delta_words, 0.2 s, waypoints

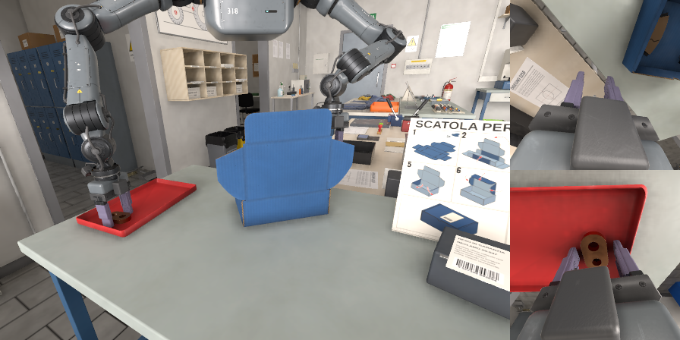R -419 360 628, 0 100 0, -25 0 -97, 66. L 253 235 808, 1 100 -9, -98 -1 -20, 40. Base. Camera 377, -1 35 94, 100 4 0

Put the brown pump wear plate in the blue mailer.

R right 0 close 40 L right 0 tipaway 0 B500500500
